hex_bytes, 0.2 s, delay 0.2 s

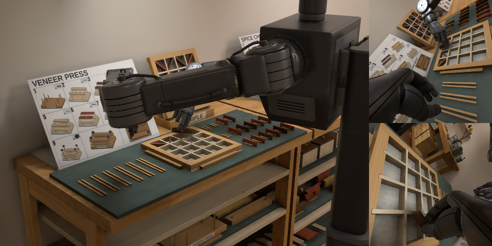R -10 640 1663, -37 93 -5, 1 -5 -100, 2, tips 12 32 105, 17 47 104, 4 46 104, -8 33 56, -18 33 51. L -150 541 1382, 0 100 0, -2 0 -100, 13, tips 13 -27 105, 20 -52 106, 5 -52 105, -8 -34 56, -18 -33 50. Base. Camera 705, 0 35 94, 100 0 0

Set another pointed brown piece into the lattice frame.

82280282C800800800FFF800800800800800800800800800800800800800800800800800800800800800D74800800800800800800800800800800800800800800800800800800
